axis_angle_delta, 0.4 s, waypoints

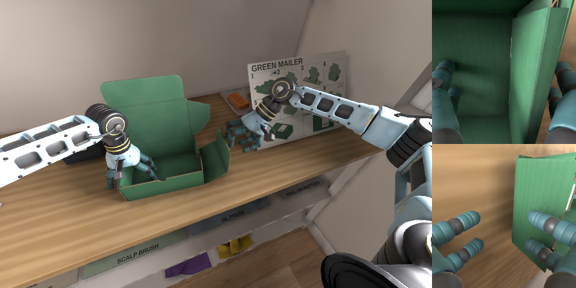R 496 -239 69, 6 60 -80, 8 79 60, 48, tips 19 -32 116, 19 32 116, -19 32 116, -19 -32 116. L 531 93 17, 0 4 -100, 12 99 4, 112, tips 19 66 131, 19 -66 131, -19 -65 131, -19 66 131. Base. Camera 128 -31 493, 66 -26 -71, -36 -93 0

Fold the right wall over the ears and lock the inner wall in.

right position: 1.2 9.6 0.1; rotation: 0.99 -0.12 -0.03 23.3; gripper: 4.8; thumb: 0.0 -0.1 0.0; index: 0.0 0.0 -0.1; middle: 0.0 0.0 0.0; ring: 0.0 0.0 0.0
left position: -0.1 0.0 -0.7; rotation: 0.96 -0.24 0.16 1.3; thumb: 0.0 0.0 0.0; index: 0.0 -0.3 -0.1; middle: 0.0 0.5 0.2; ring: 0.0 0.0 0.0
base: 0.0 0.0 0.0
